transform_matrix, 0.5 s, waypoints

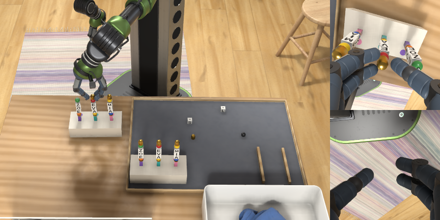R 73 -199 641, 0 -1 -100, 100 0 0, 27, tips 0 -23 145, 12 22 147, -12 22 147. L 604 319 989, -1 0 -100, 77 -64 -1, 14, tips 0 16 145, 12 -15 146, -12 -16 147. Base. Camera 1330 1181 2102, -54 -42 -73, -63 78 2
right matrix: -0.004 1.000 0.002 0.073 1.000 0.004 -0.005 -0.199 -0.005 0.002 -1.000 0.641; gripper: 0.027; thumb: 0.000 -0.023 0.145; index: 0.012 0.022 0.147; middle: -0.012 0.022 0.147
left matrix: 0.640 0.768 -0.008 0.604 0.768 -0.640 0.000 0.319 -0.005 -0.006 -1.000 0.989; gripper: 0.014; thumb: 0.000 0.016 0.145; index: 0.012 -0.015 0.146; middle: -0.012 -0.016 0.147
base: 0.000 0.000 0.000

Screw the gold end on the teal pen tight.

right matrix: -0.004 1.000 0.002 0.073 1.000 0.004 -0.006 -0.199 -0.006 0.002 -1.000 0.641; thumb: 0.000 -0.023 0.146; index: 0.012 0.021 0.147; middle: -0.012 0.021 0.147
left matrix: -0.037 0.999 0.002 0.605 0.999 0.037 -0.002 0.321 -0.002 0.002 -1.000 0.989; gripper: 0.004; thumb: 0.000 0.011 0.146; index: 0.012 -0.011 0.146; middle: -0.012 -0.010 0.146
